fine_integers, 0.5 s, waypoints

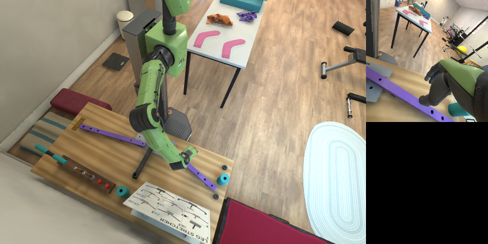R 389 -381 158, -1 0 -100, 20 98 0, 44, tips 15 17 125, 21 77 125, 4 76 125, -13 76 122. Base. Camera 471 -689 1139, -19 44 -88, 88 48 5
38902,-38126,15837,-3104,-31178,-19,4449,1463,1697,12465,2144,7651,12525,412,7641,12499,-1266,7647,12152,0,0,0

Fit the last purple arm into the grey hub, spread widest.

38763,-38151,19434,-3044,-31185,369,4445,1469,1641,12463,2142,7657,12522,412,7648,12495,-1271,7655,12149,32,0,6
